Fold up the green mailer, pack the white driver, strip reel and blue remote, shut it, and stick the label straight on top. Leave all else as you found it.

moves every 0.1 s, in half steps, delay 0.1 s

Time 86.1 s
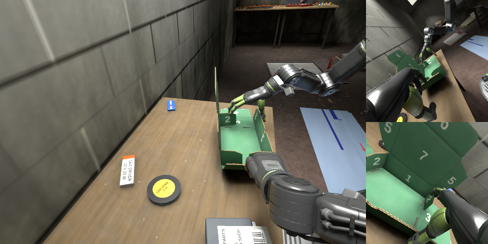C534 R562622436486599502402486512096t527483621i521621614m503624614r488622612l471618591e656604467 L545604337504594534489534407047t518492620i517408623m505451601r490459566l479461560e593546255

Li505492500m502456514
Lt499507499i504497500m502475502
Lm500491500
Lm500495500
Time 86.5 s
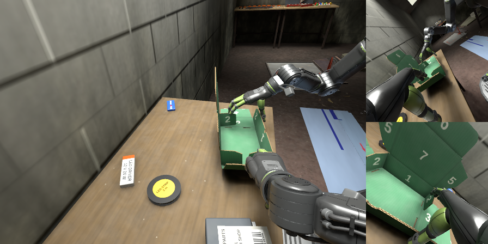C534 R562622436486599502402486512096t527483621i521621614m503624614r488622612l471618591e656604467 L545604337504594534489534407096t516512623i524394624m506396626r490459566l479461560e593546255

Rt496498500
Rt489501501
hold
Rt492501501
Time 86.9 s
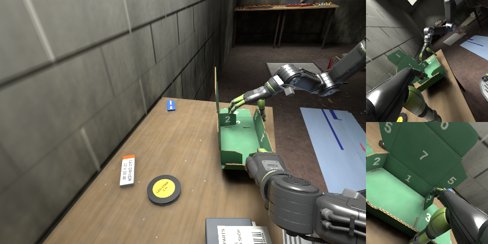C534 R562622436486599502402486512096t521482621i521621614m503624614r488622612l471618591e656604467 L545604337504594534489534407096t515512623i524395625m506394625r490459566l479461560e593546255

Rt499501500
Rt502501500
Rt503501501m499496502
Rt497501500m500496502
Rt495501500
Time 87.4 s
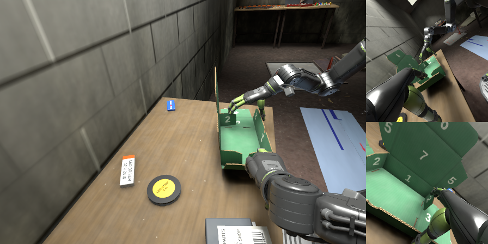C534 R562622436486599502402486512096t519482621i521621614m503624614r488622612l471618591e656604467 L545604337504594534489534407096t515512623i524395625m506394625r490459566l479461560e593546255

Rt496501500
Rt500501501
Rt499500500
Rt498500500
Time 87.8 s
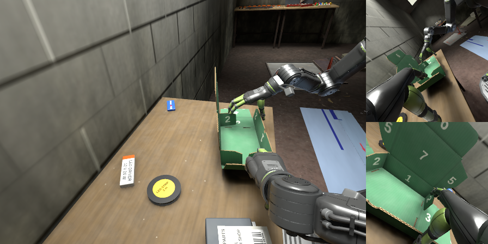C534 R562622436486599502402486512096t515483621i521621614m503625614r488622612l471618591e656604467 L545604337504594534489534407096t515512623i524395625m506394625r490459566l479461560e593546255

hold
Rt498500500
Rt498500500
Rt497500500
R504502500499500494500
R504500500498500492500t499501500
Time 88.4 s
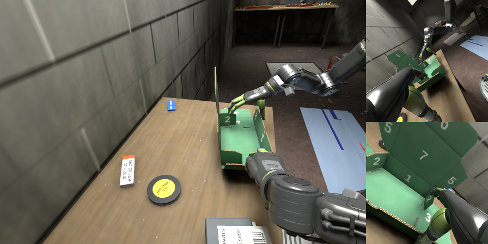C534 R562622436486599502402486512096t511482621i521621614m503625614r488622612l471618591e656604467 L545604337504594534489534407096t515512623i524395625m506394625r490459566l479461560e593546255

R504500500498500492500t499500500
R504500503500500491500
R505500502500500491500
R504502500498500492500
